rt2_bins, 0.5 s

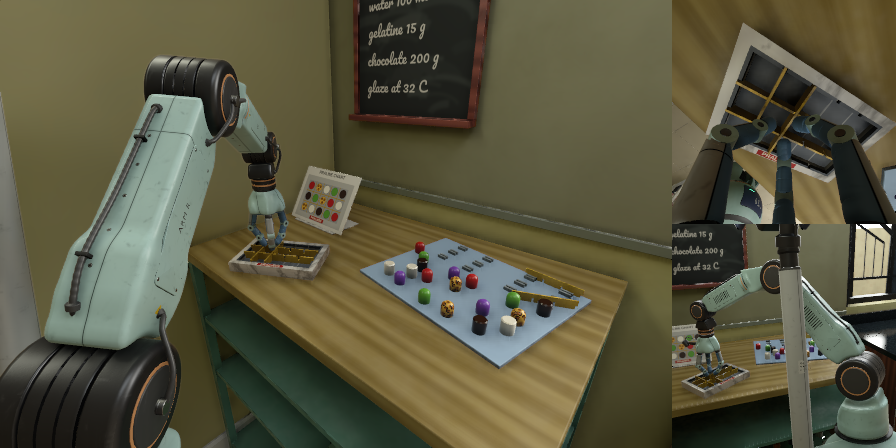R 419 383 58, 1 0 -100, 51 -86 0, 23, tips 0 -19 147, 17 10 147, -17 10 147. Base. Camera -34 -344 454, 64 67 -39, 71 -70 -3

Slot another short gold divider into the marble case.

0 164 67 164 123 115 152 215 128 128 128 127 127 128 129 128 128 128 128 128
